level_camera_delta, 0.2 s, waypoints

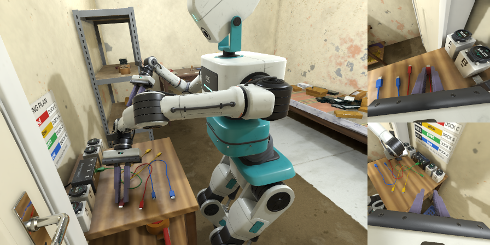R -290 319 956, -39 70 -59, -84 0 55, 29. L -245 494 498, 4 71 -70, -100 0 -5, 16. Base. Camera 511, -3 41 91, 100 7 0

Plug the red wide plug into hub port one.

R500500500 L500485500500500500484 B500500500
